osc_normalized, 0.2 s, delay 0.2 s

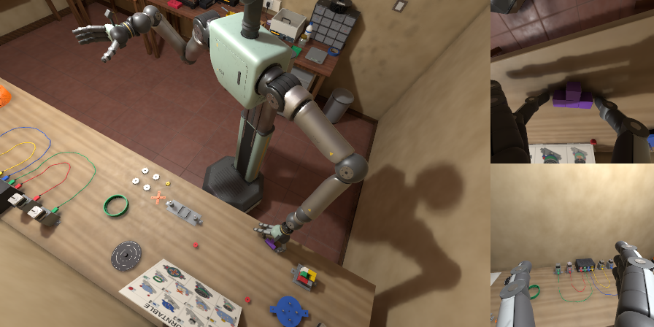R 512 -396 577, 98 19 -7, 20 -97 14, 126, tips 0 -75 145, 23 74 147, 0 74 147, -23 74 147. L 284 590 18, 35 1 -94, -6 100 -1, 71, tips 0 45 145, 23 -103 129, 0 -44 147, -23 -103 129. Base. Camera 623 587 1153, -40 -33 -86, -77 63 12

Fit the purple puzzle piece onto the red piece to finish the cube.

[0.000, 0.000, 0.000, 0.000, 0.000, 0.000, -1.00, 0.000, 0.000, 0.000, 0.000, 0.000, 0.000, 0.000, 0.000, 0.000, 0.000, 0.000, 0.000, 0.000, 0.000, 0.000, 0.000, 0.000, 0.000, 0.07, 0.000, -0.014, 0.000, 0.000, 0.000, 0.000, 0.000, 0.022, 0.000, 0.000, 0.000, 0.000, 0.000, 0.000, 0.000]
